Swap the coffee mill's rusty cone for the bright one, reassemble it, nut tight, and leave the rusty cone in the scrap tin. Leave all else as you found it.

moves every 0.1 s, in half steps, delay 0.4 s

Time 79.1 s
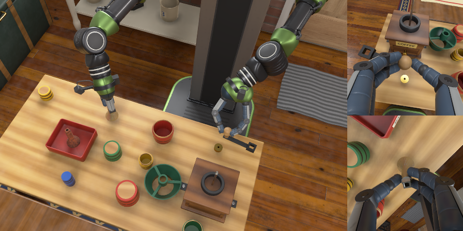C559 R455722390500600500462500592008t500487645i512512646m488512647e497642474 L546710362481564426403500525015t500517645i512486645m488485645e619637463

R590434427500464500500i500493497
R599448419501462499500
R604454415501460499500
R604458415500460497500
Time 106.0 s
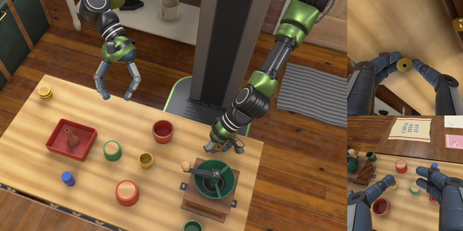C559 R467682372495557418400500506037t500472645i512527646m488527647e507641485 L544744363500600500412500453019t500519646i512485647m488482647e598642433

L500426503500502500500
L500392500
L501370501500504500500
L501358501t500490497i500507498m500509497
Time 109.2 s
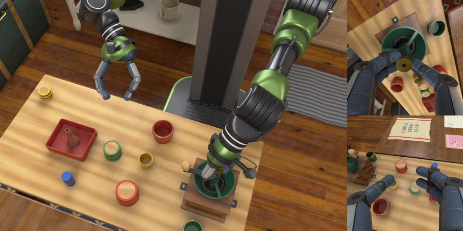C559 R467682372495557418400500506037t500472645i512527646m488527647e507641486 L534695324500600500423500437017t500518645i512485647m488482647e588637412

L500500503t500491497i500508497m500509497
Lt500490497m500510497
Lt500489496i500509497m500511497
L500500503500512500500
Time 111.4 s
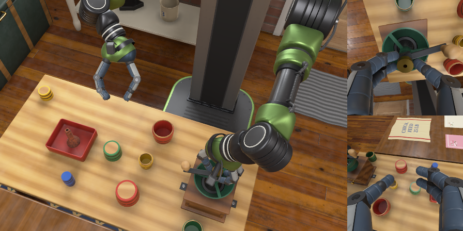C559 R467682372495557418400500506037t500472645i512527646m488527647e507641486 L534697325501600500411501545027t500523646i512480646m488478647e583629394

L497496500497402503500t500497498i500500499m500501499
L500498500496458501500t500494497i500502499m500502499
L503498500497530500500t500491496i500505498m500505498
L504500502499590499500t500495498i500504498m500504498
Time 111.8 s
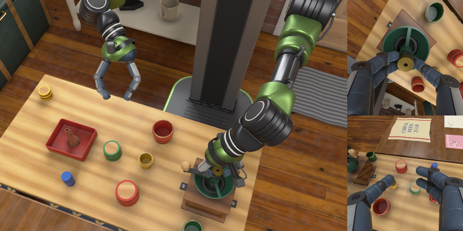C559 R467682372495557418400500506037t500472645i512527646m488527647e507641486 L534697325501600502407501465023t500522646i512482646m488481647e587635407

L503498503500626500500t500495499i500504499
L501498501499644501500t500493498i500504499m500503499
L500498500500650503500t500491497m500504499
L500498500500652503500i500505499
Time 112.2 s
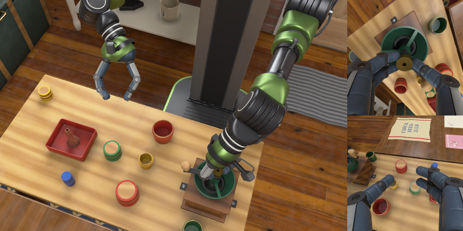C559 R467682372495557418400500506037t500472645i512527646m488527647e507641486 L534697325500600500415501447020t500520645i512483646m488483646e588637412

L501498499501652501500t500490497i500506498m500506498
L500498500501640501500t500494498i500504499m500504499
L500498500503600500500t500498500i500501500m500501500
L500498500503544500500t500501500i500499500m500499500
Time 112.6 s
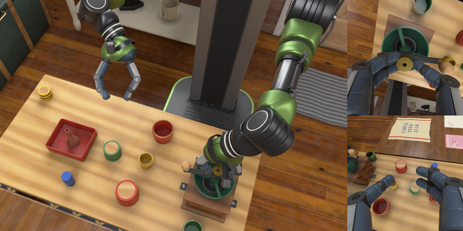C559 R467682372495557418400500506037t500472645i512527646m488527647e507641486 L534697325501600499402501521019t500520645i512483646m488483645e586633402

L500498500501472501500t500502500i500497500m500498500
L501498501501412501500
L503496503501374501500m500499500
L503496506501360501500
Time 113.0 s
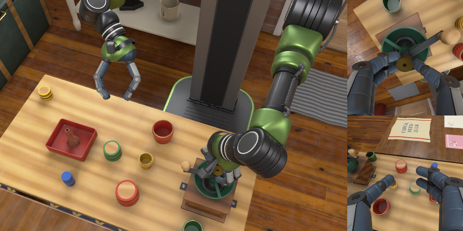C559 R467682372495557418400500506037t500472645i512527646m488527647e507641486 L534697325500600499438501579020t500520645i512483646m488483646e580625390

L501496504500354503500
L500498506500352503500t500501501i500503501m500503501
L500498503500352503500t500498500i500501500m500500501
L499498501497362503500t500494498i500503499m500503499
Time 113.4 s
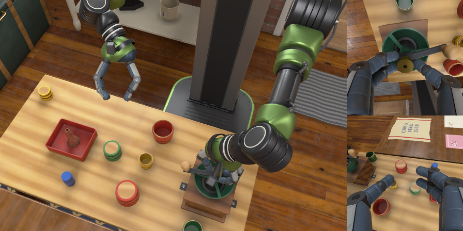C559 R467682372495557418400500506037t500472645i512527646m488527647e507641486 L534697324501600500410501544024t500522645i512481646m488481646e583629394

L497496500497404503500t500489497i500507498m500507498
L499496501497458503500t500489497m500507498
L501498501499532501500
L503498503499588499500i500508497m500507497
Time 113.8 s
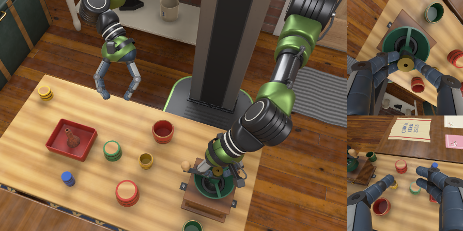C559 R467682372495557418400500506037t500472645i512527646m488527647e507641486 L534697325501600501403501474024t500523645i512482646m488482647e587635407

L501498501499626499500t500491497i500509497m500507498
L501498501499644501500
L500498500500650503500i500508498m500505499
L500498500500652503500
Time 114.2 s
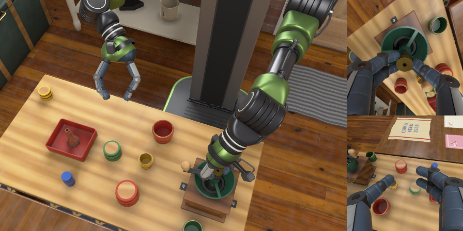C559 R467682372495557418400500506037t500472645i512527646m488527647e507641486 L534697325500600501415500448019t500520645i512483646m488484646e588637412

L500498500501650501500
L500498500501640501500t500493498i500505499m500504499
L500498500503600500500t500498500i500501500m500501500
L499498501504546502500t500501500i500499500m500499500
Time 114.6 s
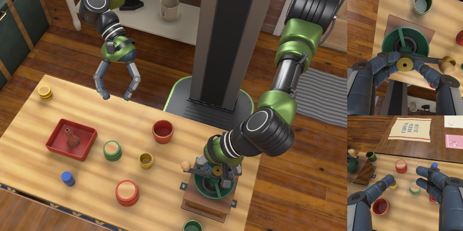C559 R467682372495557418400500506037t500472645i512527646m488527647e507641486 L534697325501600499402501521019t500520645i512483646m488485646e586633402

L501498501503472500500t500502500i500497500m500498500
L501498501501412501500t500502500m500497500
L503498503501374501500m500498500
L503496506501358501500
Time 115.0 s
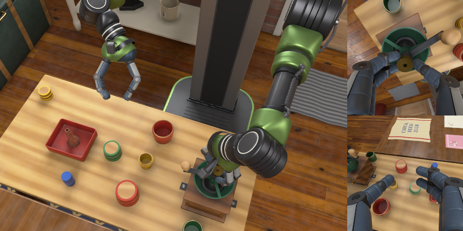C559 R467682372495557418400500506037t500472645i512527646m488527647e507641486 L534697325500600499438501579020t500521645i512483646m488484646e580625390

L501496507500354503500i500498500m500499500
L500496506500352503500t500495500i500503500m500502500
L498498504497352503500
L499498501497362503500t500498500i500501500m500501500
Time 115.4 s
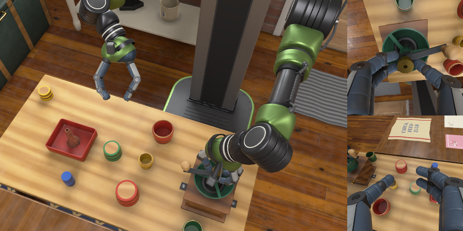C559 R467682372495557418400500506037t500472645i512527646m488527647e507641486 L534697324501600500410501544025t500523645i512480646m488481646e583629394

L499498501497404503500t500496498i500502499m500503499
Lt500492496i500505498m500506498
Lt500491497i500506498m500506498
Lt500491497i500508498m500507498
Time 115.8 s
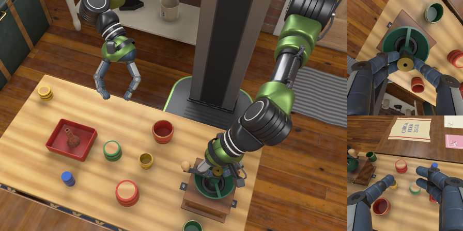C559 R467682372495557418400500506037t500472645i512527646m488527647e507641486 L534697325501600501407501464022t500521646i512482646m488482646e587635407

Lt500495499i500506499m500504499
hold
hold
Li500505498
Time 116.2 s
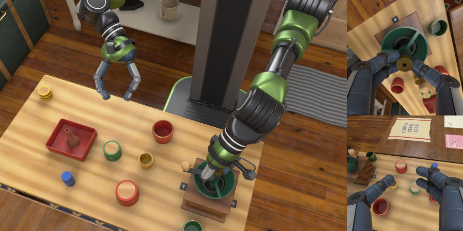C559 R467682372495557418400500506037t500472645i512527646m488527647e507641486 L534697325500600500422500437019t500519644i512482646m488484646e588637412

hold
L501498501500528500500
L501498501500572500500
L501498501500612500500
L501500501500636500500
L500498500500646500500t500492498i500506498m500504499
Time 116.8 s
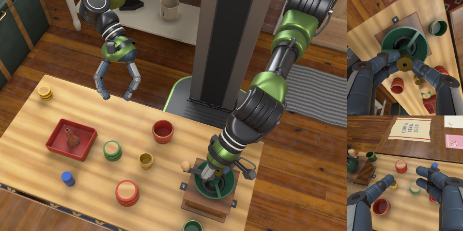C559 R467682372495557418400500506037t500472645i512527646m488527647e507641486 L534697325500600500422500437019t500520645i512483646m488484646e588637413

L500498500501650501500t500491497i500507498m500505498
L500498500501650501500m500506498
L500498500501650501500
L500498500501622501500t500496499i500503499m500503499
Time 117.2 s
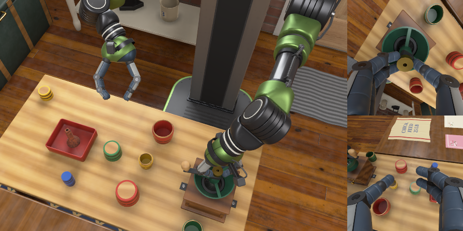C559 R467682372495557418400500506037t500472645i512527646m488527647e507641486 L534697325501600500402501481019t500520645i512483646m488485646e587635407

Lt500501500i500499500m500499500
L501496501503506500500t500502500i500498500m500498500
L501498501503438500500t500503500i500497500m500497500
L501498501501390501500i500497500
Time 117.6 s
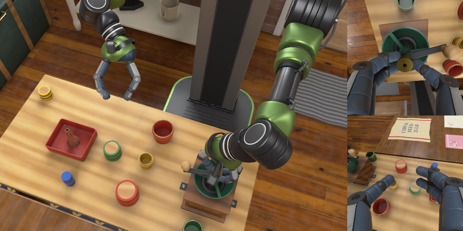C559 R467682372495557418400500506037t500472645i512527646m488527647e507641486 L534697325501600499419501559018t500519645i512484646m488485646e582628394

L501498504501364501500
L503496506500354503500m500499500
L501496504500352503500i500499501m500499501
L501498504500352503500t500496501i500503501m500502501
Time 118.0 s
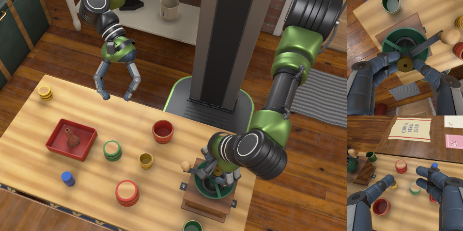C559 R467682372495557418400500506037t500472645i512527646m488527647e507641486 L534697324500600499432500573023t500522645i512482646m488483646e580626390

L498498504499352501500
L499498501497380503500t500499500i500501500m500501500
Lt500496498i500502499m500502499
L500498500497496503500t500493497i500504498m500505498
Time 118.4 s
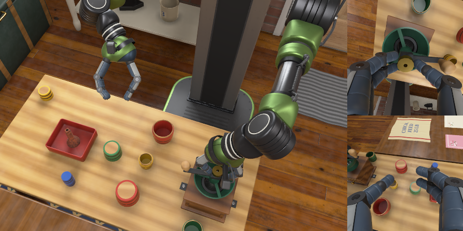C559 R467682372495557418400500506037t500472645i512527646m488527647e507641486 L534697325501600500400501505026t500523645i512480646m488481646e586634403

L501498501497562500500t500491496i500506497m500506497
L501498501499610499500t500490497i500508498m500508498
L501498501499636499500i500507498
L501498501500648500500
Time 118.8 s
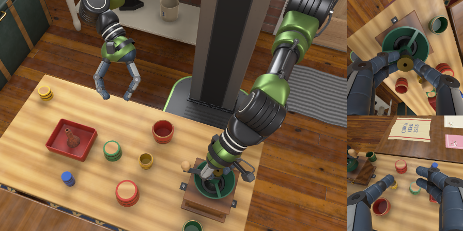C559 R467682372495557418400500506037t500472645i512527646m488527647e507641486 L534697325500600501420500440022t500521646i512482647m488483647e588637412

L500498500501650501500m500506498
L500498500501652501500
L500498500501650501500t500491497i500505498
L501498501503622503500t500496499i500502499m500503499
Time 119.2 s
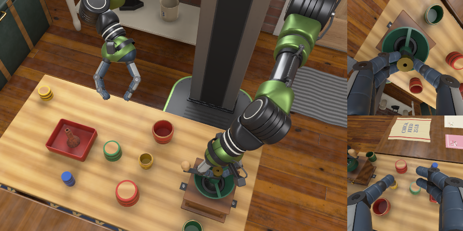C559 R467682372495557418400500506037t500472645i512527646m488527647e507641486 L534697325501600500402501480018t500520645i512485646m488485646e587635407

L500498503504576502500t500501500i500499500m500499500
L501498501503506500500t500502500i500498500m500498500
L501498501500440500500t500503500i500497500m500497500
L501498501500390500500
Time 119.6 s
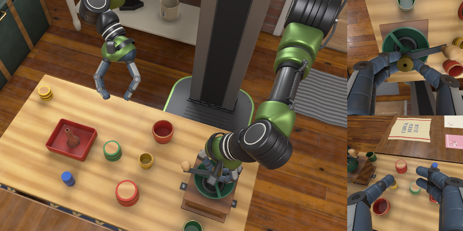C559 R467682372495557418400500506037t500472645i512527646m488527647e507641486 L534697325501600498419502559017t500520645i512485646m488485646e582628394

L501498504501364501500
L501496504500356503500
L501496504500352503500i500499501
L500498503500352503500t500496501i500502501m500502501
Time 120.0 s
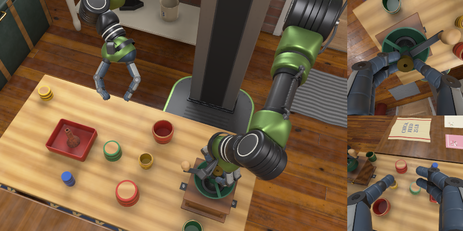C559 R467682372495557418400500506037t500472645i512527646m488527647e507641486 L534697325500600500436500577021t500522645i512483646m488483646e580626390

L498498504498352504500
L497498503497382503500t500499500i500501500m500499500
L497496503497428503500t500497498i500502499m500502499
L500496500497496503500t500493497i500505498m500505498
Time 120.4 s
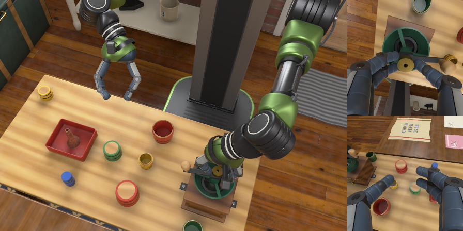C559 R467682372495557418400500506037t500472645i512527646m488527647e507641486 L534697325501600500400501505025t500523645i512481646m488482646e586633403

L501500501497562500500t500491497i500508498m500508498
L501500501499610499500t500494498i500506498m500506498
L501500501499636499500m500505499
L500500500500646500500t500492498i500505499
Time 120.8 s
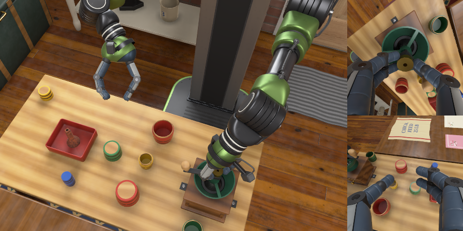C559 R467682372495557418400500506037t500472645i512527646m488527647e507641486 L534697325500600501420501440022t500521645i512482647m488482646e588637412

L500498500500650503500t500491497i500506498m500506498
L500498500501652501500
L500500500501652501500
L500498500503622500500t500496499i500503499m500503499
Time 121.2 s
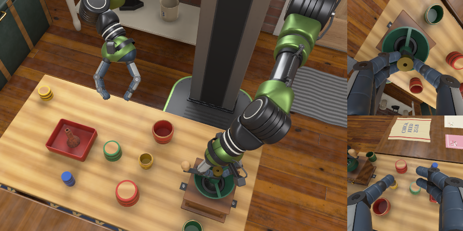C559 R467682372495557418400500506037t500472645i512527646m488527647e507641486 L534697325501600500404501471018t500520645i512484646m488485646e587635407

L499498501504576502500t500501500i500499500m500499500
L500498500504506502500t500502500i500498500m500498500
L501498501501438501500t500503500i500497500m500497500
L501498501500390500500i500497500
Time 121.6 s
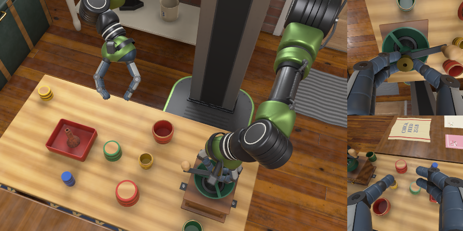C559 R467682372495557418400500506037t500472645i512527646m488527647e507641486 L534697325501600498419502559017t500520644i512485646m488485646e582628394

L503498506500364500500
L501496504500356503500m500499500
L501498504500352503500t500501501m500499501
L500498503500352503500t500497501i500503501m500502501
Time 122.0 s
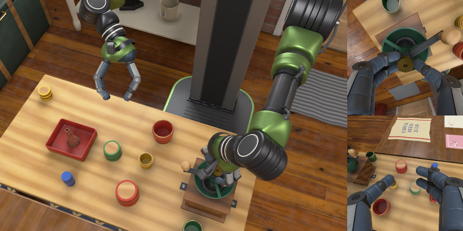C559 R467682372495557418400500506037t500472645i512527646m488527647e507641486 L534697324500600500432500573022t500522645i512483646m488483646e580626390

L498498504498352504500
L497496503497382503500t500498500m500502500
L497496503497426503500t500497499i500501499m500502499
Lt500494498i500503498m500505498
